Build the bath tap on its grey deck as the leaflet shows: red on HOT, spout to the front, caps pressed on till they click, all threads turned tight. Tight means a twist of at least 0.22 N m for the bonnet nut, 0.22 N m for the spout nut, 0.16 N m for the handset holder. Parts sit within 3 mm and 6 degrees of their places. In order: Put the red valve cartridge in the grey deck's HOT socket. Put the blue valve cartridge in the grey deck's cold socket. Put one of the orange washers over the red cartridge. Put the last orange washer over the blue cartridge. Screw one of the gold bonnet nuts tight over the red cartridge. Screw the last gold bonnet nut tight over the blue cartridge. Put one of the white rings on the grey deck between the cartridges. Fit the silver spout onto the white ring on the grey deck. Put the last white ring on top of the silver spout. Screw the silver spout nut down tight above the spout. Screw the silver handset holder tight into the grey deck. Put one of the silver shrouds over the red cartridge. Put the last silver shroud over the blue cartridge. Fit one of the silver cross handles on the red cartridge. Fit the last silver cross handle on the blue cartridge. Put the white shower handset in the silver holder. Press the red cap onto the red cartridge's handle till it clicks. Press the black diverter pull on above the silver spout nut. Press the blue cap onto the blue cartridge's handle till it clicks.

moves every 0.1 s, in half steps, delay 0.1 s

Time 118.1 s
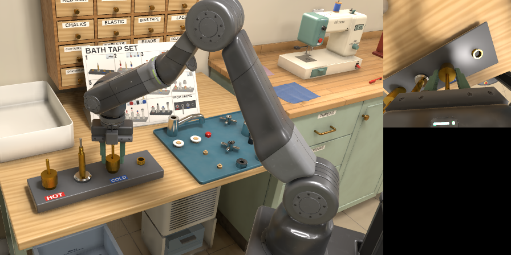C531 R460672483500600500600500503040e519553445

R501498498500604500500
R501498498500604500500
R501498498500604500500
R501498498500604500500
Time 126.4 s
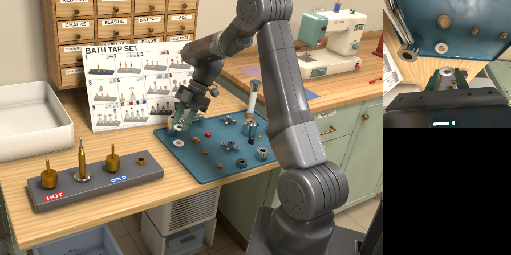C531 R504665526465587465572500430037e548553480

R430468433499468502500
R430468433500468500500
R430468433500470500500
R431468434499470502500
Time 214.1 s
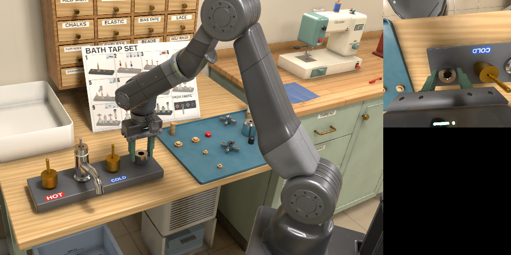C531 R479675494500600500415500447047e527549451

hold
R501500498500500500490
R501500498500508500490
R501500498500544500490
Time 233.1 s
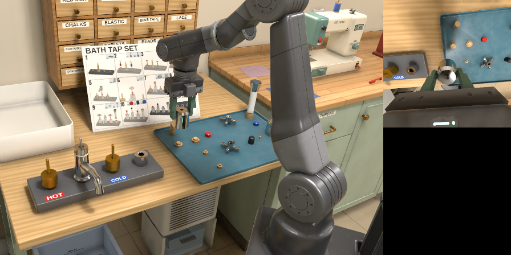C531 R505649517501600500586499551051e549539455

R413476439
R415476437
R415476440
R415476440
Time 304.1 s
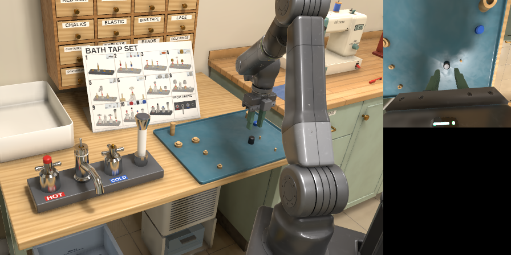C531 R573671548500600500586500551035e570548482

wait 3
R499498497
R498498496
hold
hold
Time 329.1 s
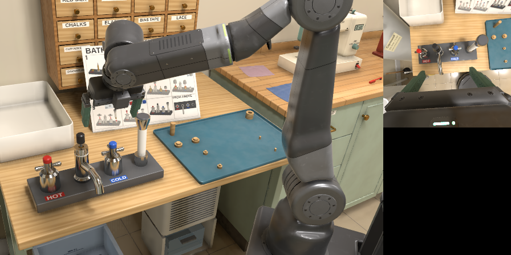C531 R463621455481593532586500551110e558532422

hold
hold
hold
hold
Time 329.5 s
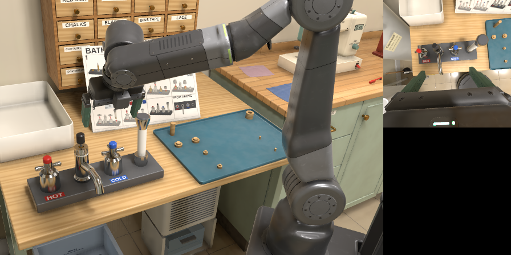C531 R463621455481593532586500551110e558532422

hold
hold
hold
hold
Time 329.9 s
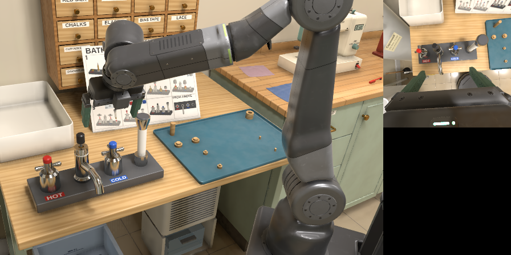C531 R463621455481593532586500551110e558532422

done
